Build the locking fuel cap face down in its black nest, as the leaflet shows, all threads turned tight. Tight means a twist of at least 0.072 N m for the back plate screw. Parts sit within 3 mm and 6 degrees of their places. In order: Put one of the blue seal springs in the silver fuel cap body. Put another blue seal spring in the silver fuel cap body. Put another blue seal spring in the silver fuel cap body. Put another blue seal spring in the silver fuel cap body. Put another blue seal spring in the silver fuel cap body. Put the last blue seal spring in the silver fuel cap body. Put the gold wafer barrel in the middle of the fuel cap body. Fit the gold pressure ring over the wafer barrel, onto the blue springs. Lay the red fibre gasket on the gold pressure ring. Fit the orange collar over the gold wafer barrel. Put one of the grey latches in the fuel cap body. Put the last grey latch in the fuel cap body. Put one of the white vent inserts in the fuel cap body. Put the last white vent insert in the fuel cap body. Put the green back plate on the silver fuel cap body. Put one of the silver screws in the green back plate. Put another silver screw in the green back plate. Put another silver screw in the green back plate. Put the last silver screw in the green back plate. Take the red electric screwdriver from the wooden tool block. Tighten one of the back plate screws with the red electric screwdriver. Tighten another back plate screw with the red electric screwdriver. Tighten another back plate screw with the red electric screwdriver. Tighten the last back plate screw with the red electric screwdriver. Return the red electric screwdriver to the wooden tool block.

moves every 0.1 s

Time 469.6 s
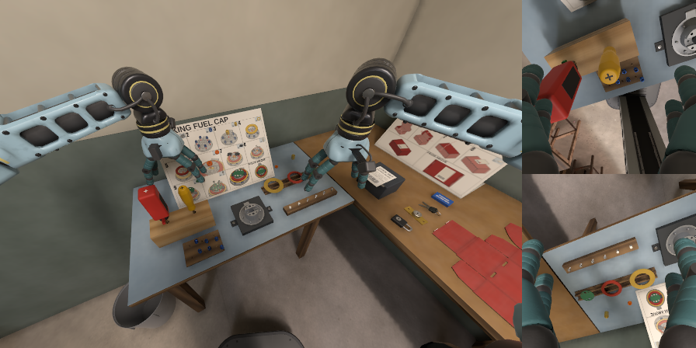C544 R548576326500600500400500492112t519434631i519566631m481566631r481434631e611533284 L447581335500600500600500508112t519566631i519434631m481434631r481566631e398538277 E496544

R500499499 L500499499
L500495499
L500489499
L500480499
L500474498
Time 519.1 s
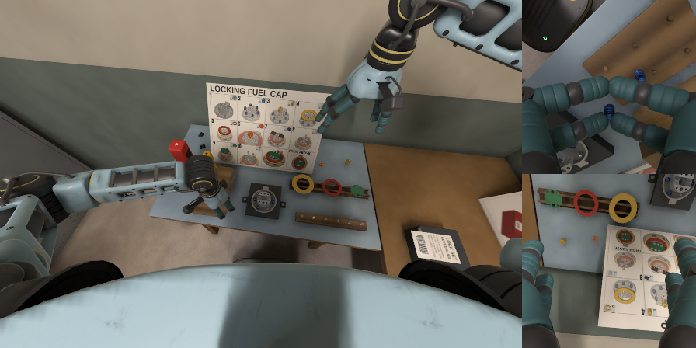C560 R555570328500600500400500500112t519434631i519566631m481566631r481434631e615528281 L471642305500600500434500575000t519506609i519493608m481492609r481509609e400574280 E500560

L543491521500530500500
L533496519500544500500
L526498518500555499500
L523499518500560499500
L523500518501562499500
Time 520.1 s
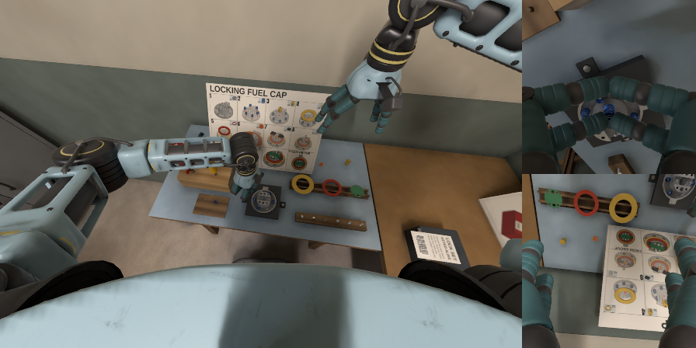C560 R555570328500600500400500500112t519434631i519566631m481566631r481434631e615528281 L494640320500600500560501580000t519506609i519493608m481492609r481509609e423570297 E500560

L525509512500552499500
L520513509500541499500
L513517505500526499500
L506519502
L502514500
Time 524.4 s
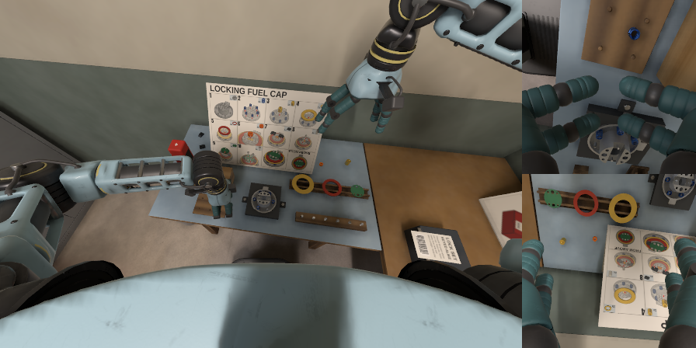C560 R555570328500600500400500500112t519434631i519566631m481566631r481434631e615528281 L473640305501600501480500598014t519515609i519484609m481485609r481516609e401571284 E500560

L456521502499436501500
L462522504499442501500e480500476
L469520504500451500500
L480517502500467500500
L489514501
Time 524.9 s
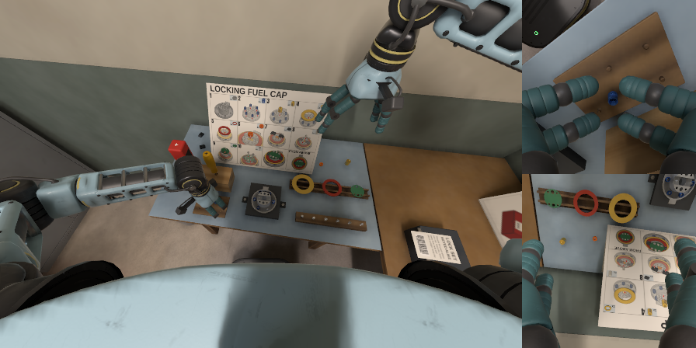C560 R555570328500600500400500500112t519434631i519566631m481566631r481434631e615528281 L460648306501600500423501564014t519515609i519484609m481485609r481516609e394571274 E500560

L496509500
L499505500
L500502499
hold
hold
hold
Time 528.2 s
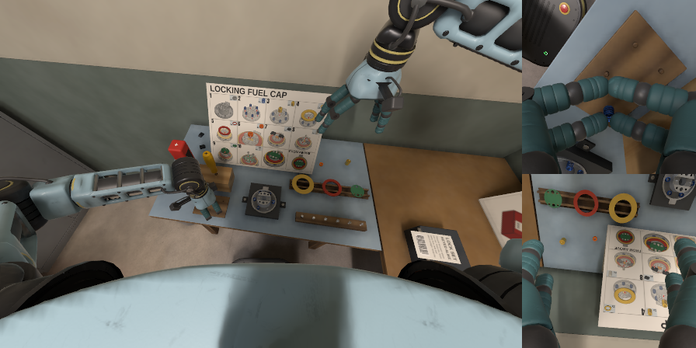C560 R555570328500600500400500500112t519434631i519566631m481566631r481434631e615528281 L460646304500600500452500588000t519506609i519493609m481492609r481509610e393570274 E500560

L512489492500566500500
L517492493500567500500
L522494494500567500500
L526496496500567500500
L529497497500567500500
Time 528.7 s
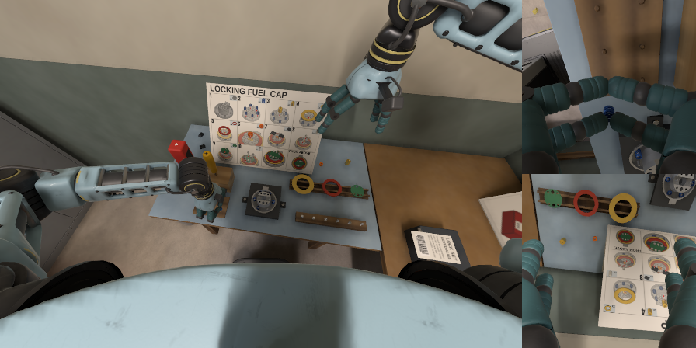C560 R555570328500600500400500500112t519434631i519566631m481566631r481434631e615528281 L466642302500600500537500593000t519506609i519493609m481492609r481509610e396568279 E500560

L531499497500567500500e526498527
L533499496500567500500i500501499
L535499496500567500500
L536499495500567500500
L537500495500567500500
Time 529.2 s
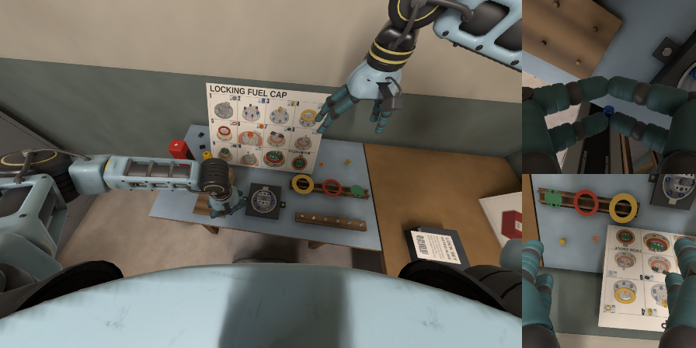C560 R555570328500600500400500500112t519434631i519566631m481566631r481434631e615528281 L479642301500600500595500530000t519506609i519493609m481492609r481509610e406567289 E500560

L537499494500567500500
L537500493500567500500
L537499493500567499500
L536499492500567499500
L535499492500567499500
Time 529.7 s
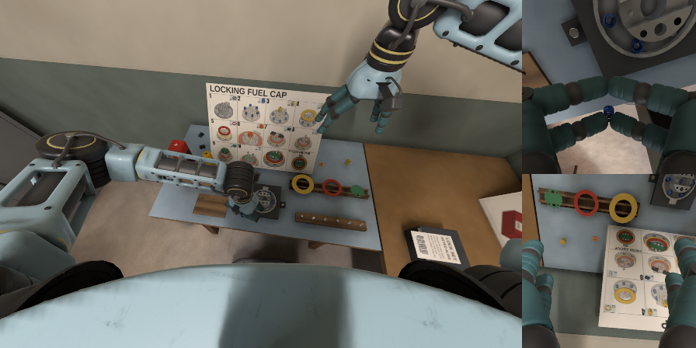C560 R555570328500600500400500500112t519434631i519566631m481566631r481434631e614528281 L493642299499600500583500445000t519506609i519493609m481492609r481509610e420566298 E500560

L533500492500567499500
L532500493500567500500
L529500493500567500500
L527500495500567499500
L524501496500567499500
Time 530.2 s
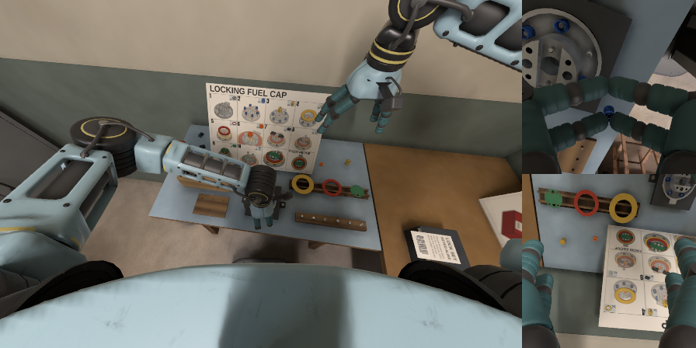C560 R555570328500600500400500500112t519434631i519566631m481566631r481434631e614528281 L505643297499600500510500400000t519506609i519493609m481492609r481509610e433563303 E500560

L521502499500567499500
L518502502500567500500
L514503505500563500500
L510503507500556500500
L506506506500543500500
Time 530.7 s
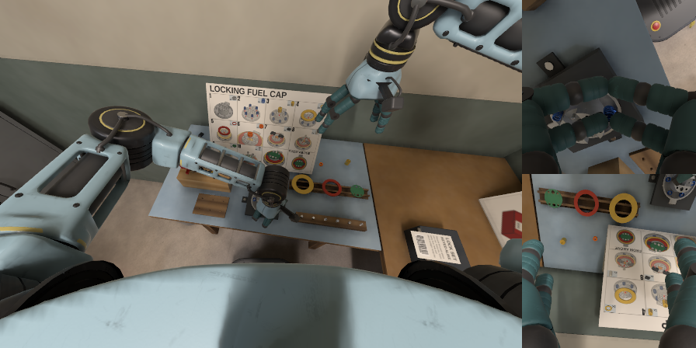C560 R555570328500600500400500500112t519434631i519566631m481566631r481434631e614528281 L512644298499600500431500427000t519506609i519493609m481492609r481509610e442559305 E500560

L502512504500527499500
L500513502
L499510500
hold
L499502499
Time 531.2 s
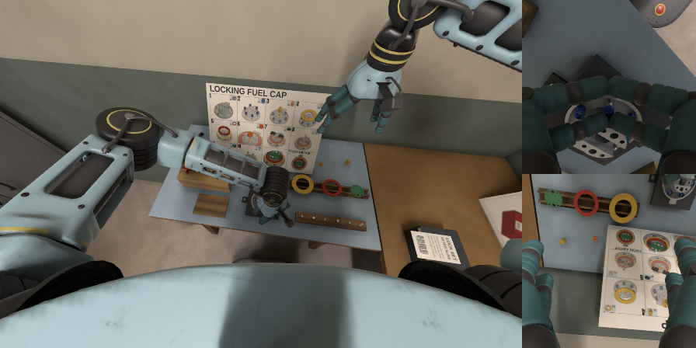C560 R555570328500600500400500500112t519434631i519566631m481566631r481434631e614528281 L513647299500600500416500445000t519506609i519493609m481492609r481509610e444560305 E500560

hold
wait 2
L499501499
L499502498i500502499
L499503498
L499503498
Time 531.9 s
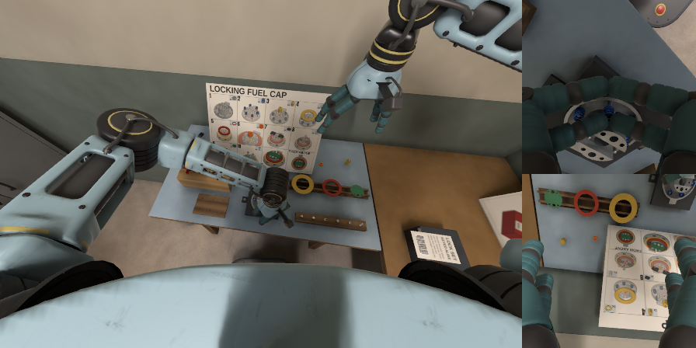C560 R555570328500600500400500500112t519434631i519566631m481566631r481434631e614528281 L513648299500600500416500445000t519506609i519493609m481492609r481509610e444561305 E500560

L499504499
L499504499
hold
hold
hold
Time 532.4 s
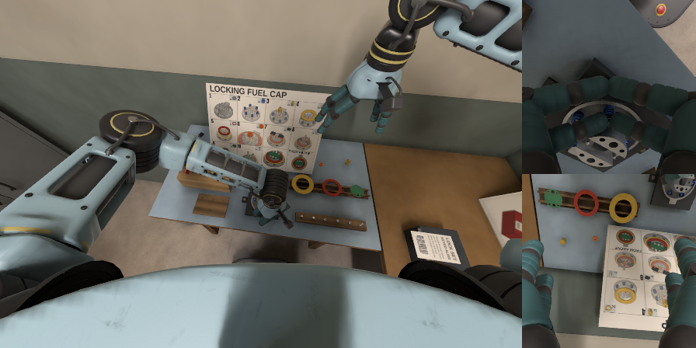C560 R555570328500600500400500500112t519434631i519566631m481566631r481434631e614528281 L513650299500600500416500445000t519506609i519493609m481492609r481509610e444561304 E500560

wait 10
R504508501500494500500t500512500i500488500m500488500r500512500 L499501499t500501499i500500499m500502498r500498498
R510518504500488500500 L499502499t500505500i500497500m500498499r500501499
R517528507500481500500t500511500i500489500m500489500r500511500 Lt500509500i500492500m500494499r500505499
R522535510500476500500t500510499i500490499m500490499r500510499 L500500499t500509501i500492501m500493500r500507500
R526541512500472500500t500511498i500489499m500489499r500511499 L500492499
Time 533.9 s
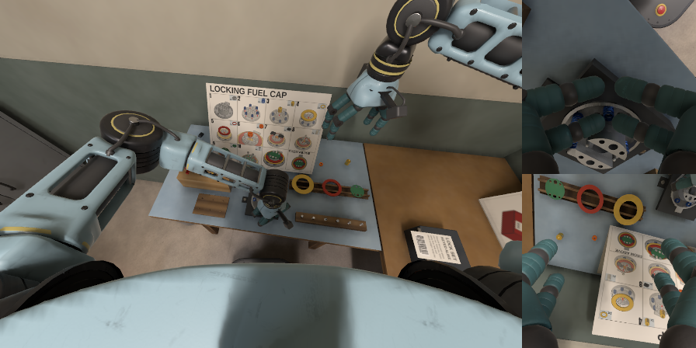C560 R559577330500600500401500484090t519448631i519553631m481553631r481447631e616531280 L513650299500600500416500445010t519513609i519487609m481488609r481512609e444562304 E500560

R528546513501469500500t500511495i500489497m500489497r500511497 L498483499500498500500t500502500
R529548513501468499500t500514486i500488489m500488489r500512489 L490472500500491500500
R529548514501468499500t500516483i500484484m500484484r500516484 L481464501500482500500
R529548515501467499500t500514485i500485483m500485483r500515483 L467458502500469500500
R529549516501466500500t500510490i500488487m500488487r500512487 L457455504500459500500
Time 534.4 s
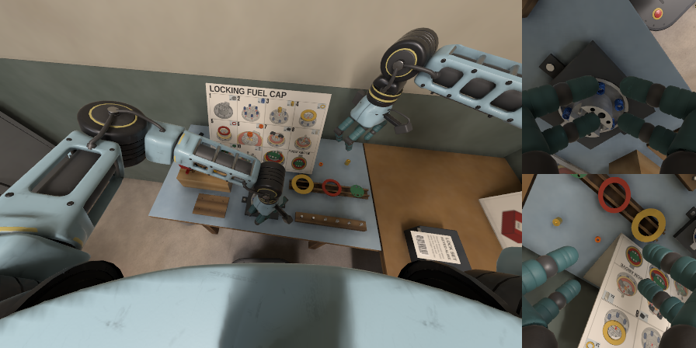C560 R570595336500600499416499445046t519470615i519533618m481533618r481467618e619539277 L508640299501600500425501433015t519516609i519484609m481485609r481516609e437556305 E500560

R528549516501467500500t500508495i500492491m500492491r500508491 L449453504500452501500
R528548515501467500500t500502498i500492495m500492495r500508495 L445453505500448501500
R528549516501467499500t500503499i500498498m500498498r500502498 L444453504500447501500e440474480
R529550517501466499500t500503499i500497499m500497499r500503499e496513506 L443453504499446501500e440474474
R528550517501467499500t500502499i500498499m500498499r500502499e494513509 L443453504499446501500e441475469
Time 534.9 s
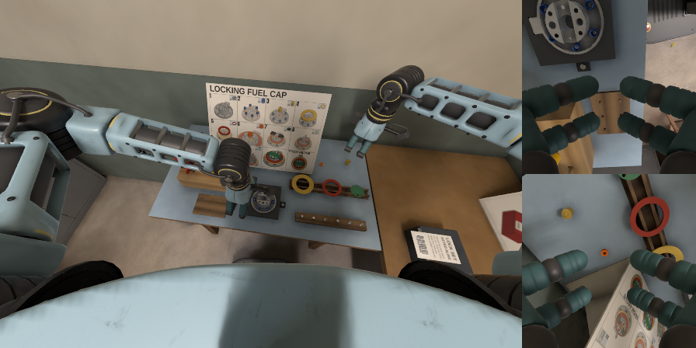C560 R582614342500600499448499415031t519477610i519524610m481524610r481476610e620545278 L489622301501600501482501402015t519516609i519484609m481485609r481516609e415546299 E500560

R527548517501467500500t500503498i500495497m500495497r500505497e492513510 L443454504499446500500e443478462
R527549518502467500500t500501499i500498499m500498499r500502499 L442454504499446501500
R527549518502466500500t500501500i500499500m500499500r500501500 L443454504499447501500
R526548518502467500500t500500501 L447457504499450501500
R524546517501469500500 L453462503499456501500
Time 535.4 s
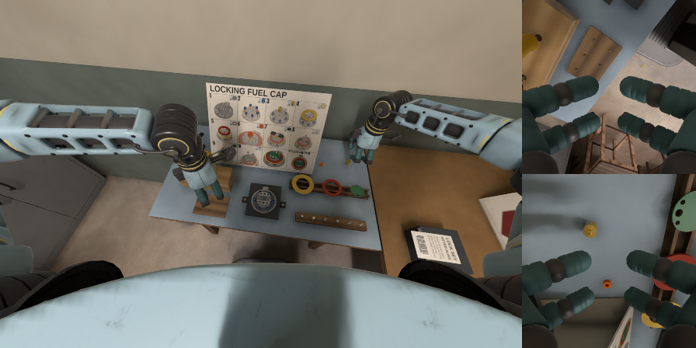C560 R592633350499600499490499401025t519479609i519521609m481521609r481479609e616551282 L468605303501600500549500413015t519516609i519484609m481485609r481516609e394539283 E500560

R522542516501472499500 L467473502500469501500
R519537513501475499500
R513529509502482499500
R507521505
R502512502 L499499499
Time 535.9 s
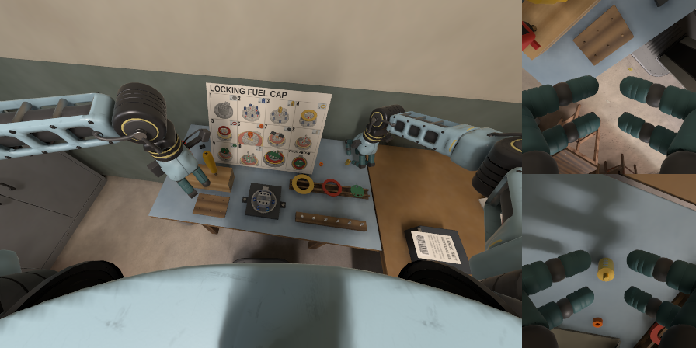C560 R599647355500600499520499402026t519479609i519521609m481521609r481479609e610558287 L460598304500600501571500429015t519516609i519484609m481485609r481516609e388538275 E500560

hold
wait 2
R500500499
hold
hold
R500502500
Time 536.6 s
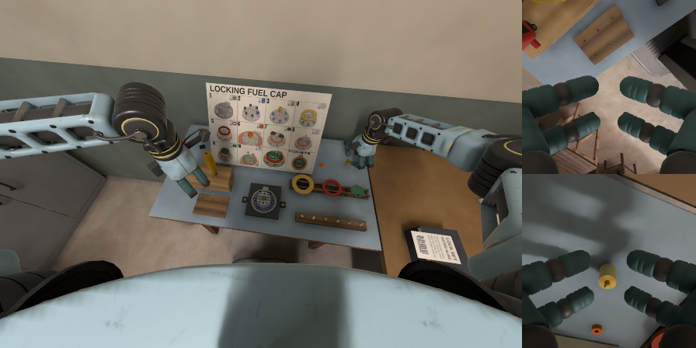C560 R599649355500600500521500402026t519479609i519521609m481521609r481479609e610559287 L459598304500600500571500429015t519516609i519484609m481485609r481516609e388538275 E500560

R501504501500499500500
R501508501
R501510501
R500511500
R500510499
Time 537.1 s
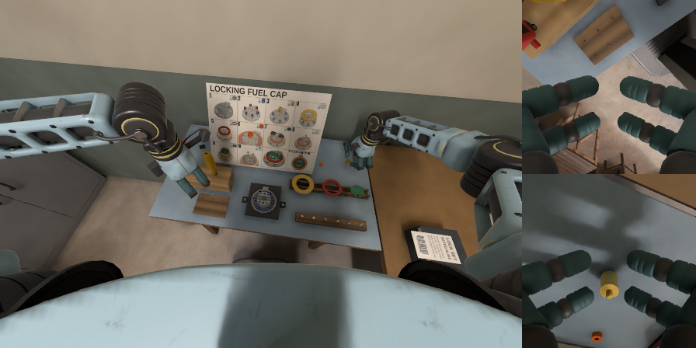C560 R600652356500600500522500402026t519479609i519521609m481521609r481479609e608561288 L459598304500600500571500429015t519516609i519484609m481485609r481516609e388538276 E500560

R500507499
hold
hold
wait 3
R499499498
hold
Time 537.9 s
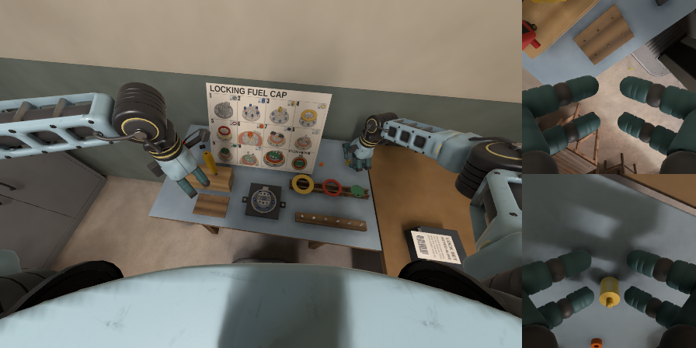C560 R600654356500600500522500402026t519479609i519521609m481521609r481479609e607562289 L459598304500600500571500429015t519516609i519484609m481485609r481516609e389538275 E500560

R499498498
hold
hold
hold
Rt500505500i500495500m500495500r500505500
hold
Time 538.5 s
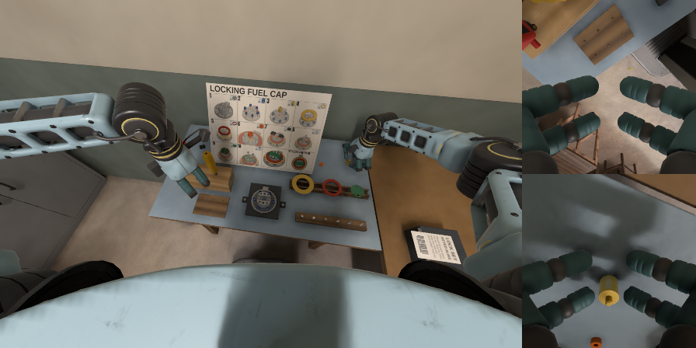C560 R599653356500600500522500402022t519481609i519519609m481519609r481481609e608562288 L459598304500600500571500429015t519516609i519484609m481485609r481516609e389538276 E500560

Rt500505500
Rt500505500i500495500m500495500r500505500
Rt500505500i500495500m500495500r500505500
Rt500505500i500495500m500498500r500500501
Rt500505500i500495500m500501500r500499500
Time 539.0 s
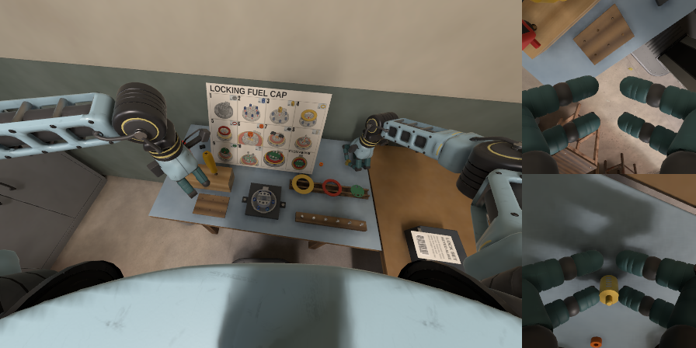C560 R599653356500600500522500402007t519489609i519512609m481515610r481484610e608562288 L460598304500600500571500429015t519516609i519484609m481485609r481516609e389538276 E500560

Rt500505500i500495500
Rt500505500i500495500
Rt500505500i500495500
Ri500495501
Rt500501498i500498498m500496498r500504498
Rt500500498i500499498m500497498r500503498
Rt500502498i500498497m500495498r500505498
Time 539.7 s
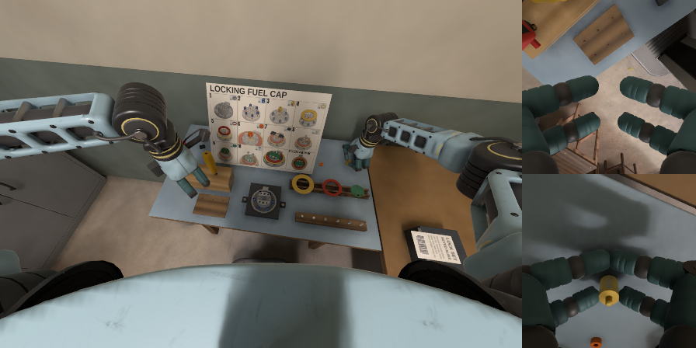C560 R599653356500600500522500402000t519494609i519507609m481515609r481485609e607562288 L459598304500600500571500429015t519516609i519484609m481485609r481516609e388538275 E500560

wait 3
R500496498
R499491497500499500500
R492482490500495500500t500501499i500498499
R484473481500489501500
R472466471500483501500
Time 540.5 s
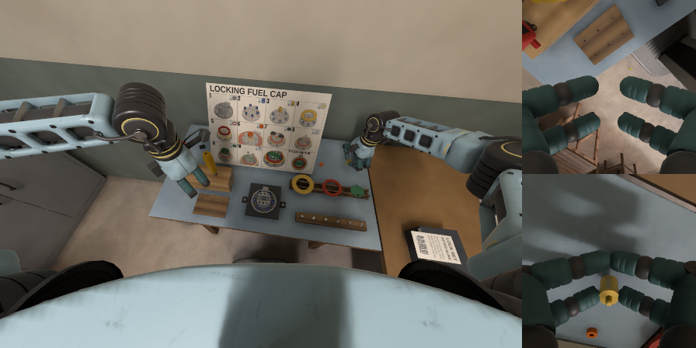C560 R598650353500600500526500403000t519495609i519507609m481515609r481485609e611559286 L459598304500600500571500429015t519516609i519484609m481485609r481516609e388538275 E500560

R463462463500479501500
R454464458500477500500t500501499
R447470456499475500500e513483487
R442480457499475500500i500499499e506489494
R438488458499475500500e499494502
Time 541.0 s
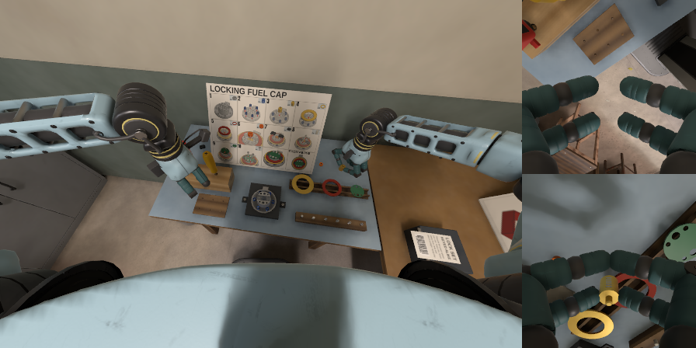C560 R581638339500600501553501415000t519494609i519507609m481515609r481485609e618552279 L459598304500600500571500429015t519516609i519484609m481485609r481516609e388538276 E500560

R435494460499475501500e493499509
R432497462499475501500e487502516
R431498465499475501500e480503523
R429498468499475501500e474504528
R428499472499475501500e467506532
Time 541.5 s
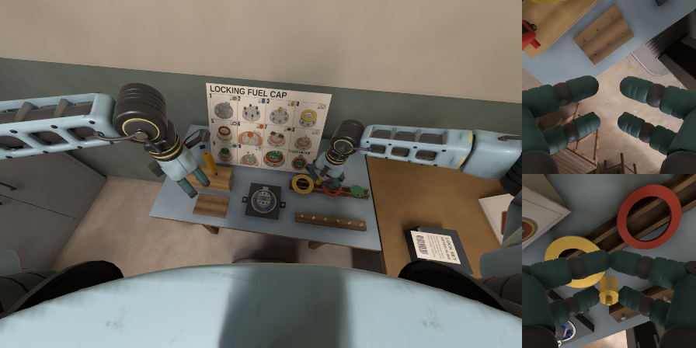C560 R556636325500600501577500437000t519494609i519508609m481515609r481485609e614552285 L460598304500600500571501429015t519516609i519484609m481485609r481516609e389538276 E500560

R427500475499476501500e462505534
R426501478500476501500
R426502481500476500500
R426504485500476500500
R427507488500477501500
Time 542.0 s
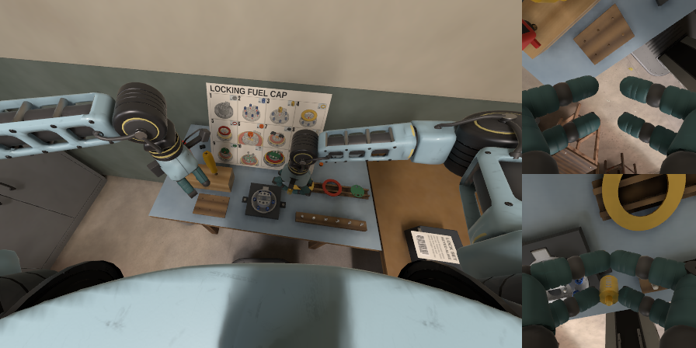C560 R528637318501600500593499464000t519494609i519508609m481515609r481485609e596554298 L460598304500600500571501429015t519516609i519484609m481485609r481516609e389538276 E500560

R434508492500479501500
R444509495500482501500
R462509497500488501500
R480510498
R493508499
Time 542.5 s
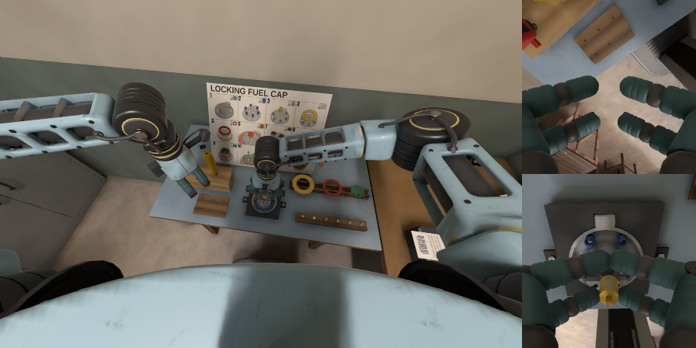C560 R509640316501600499599499486000t519494609i519508609m481515609r481485609e579559304 L460598304500600500571500429015t519516609i519484609m481485609r481516609e389538276 E500560

R499505499501499501500
hold
hold
hold
Ri500498499
hold
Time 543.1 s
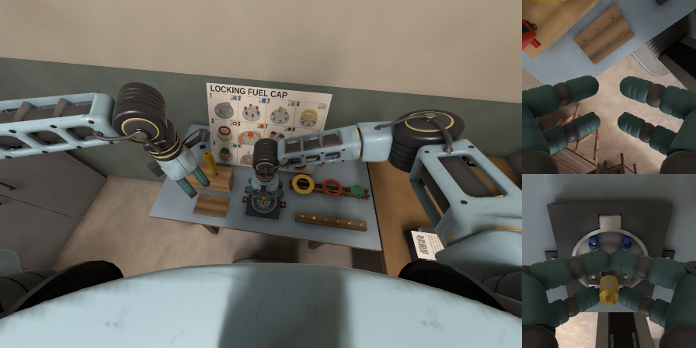C560 R508642316500600500599500486000t519494609i519508609m481515609r481485609e578560304 L460598304500600500571500429015t519516609i519484609m481485609r481516609e389538276 E500560

R501499500
R502499500
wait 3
R501501499
R501502499500501500500
R501504498
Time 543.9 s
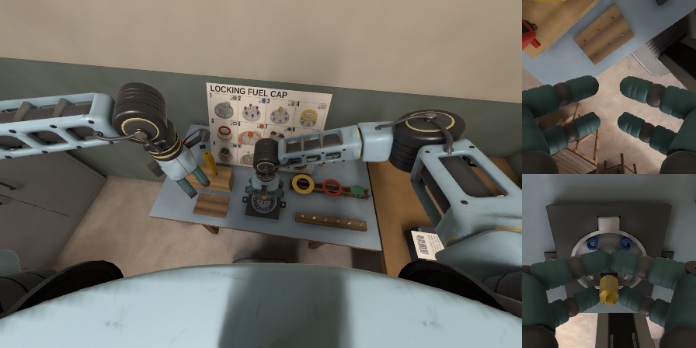C560 R508642316500600500599500486000t519494609i519508609m481515609r481485609e579560304 L460598304500600500571500429015t519516609i519484609m481485609r481516609e389538276 E500560

R501504498
R501504499500501500500
R501503499
R501502499500501500500
hold
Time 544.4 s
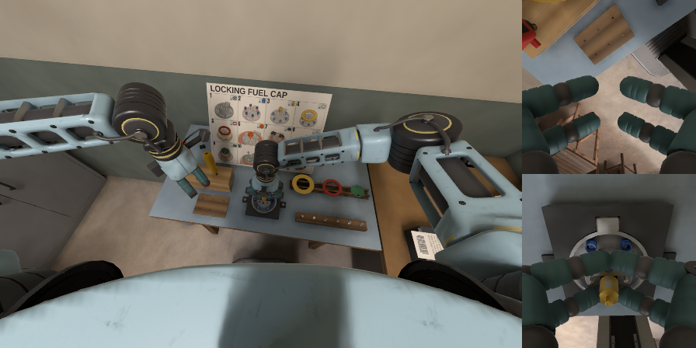C560 R508644316500600500599500485000t519494609i519508609m481515609r481485609e578560304 L460598304500600500571500429015t519516609i519484609m481485609r481516609e389538276 E500560

hold
hold
hold
hold
R501502499t500500499i500499499
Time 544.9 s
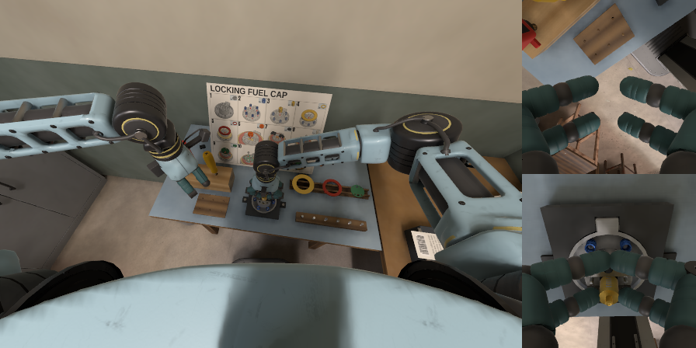C560 R508644316500600500599500485000t519494609i519508609m481515609r481485609e578561304 L460598304500600500571500429015t519516609i519484609m481485609r481516609e389538276 E500560

R501504499
R501506499
R501507499
hold
hold
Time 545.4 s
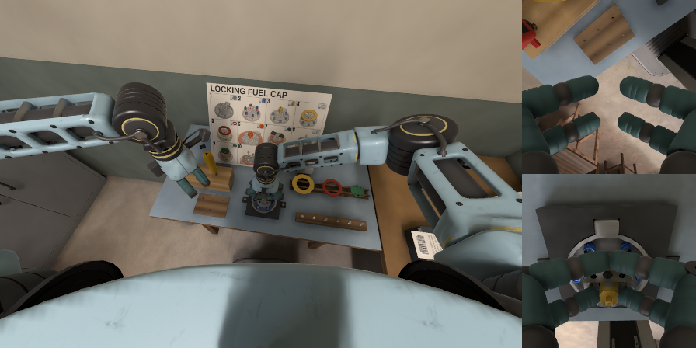C560 R508646316500600500599500485000t519494608i519507608m481515609r481485609e578562303 L460598304500600500571500429015t519516609i519484609m481485609r481516609e389538276 E500560

Rt500501499i500498499
hold
Rt500502500
hold
Rt500501500
Rt500497500i500502500m500499499r500501499
Rt500490500i500509500m500502499r500498499
Rt500488500i500513501m500505500r500496500
Rt500488501m500505500r500496500
